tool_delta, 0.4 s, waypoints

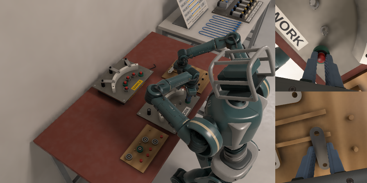R 267 1220 1259, 9 99 12, 82 0 -57, 23. L 277 1196 1033, 0 100 0, -9 0 100, 15. Base. Camera 1239, -2 74 68, 100 3 0

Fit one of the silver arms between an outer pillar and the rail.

R501500493500500500477 L502499491500500500515 B500500500
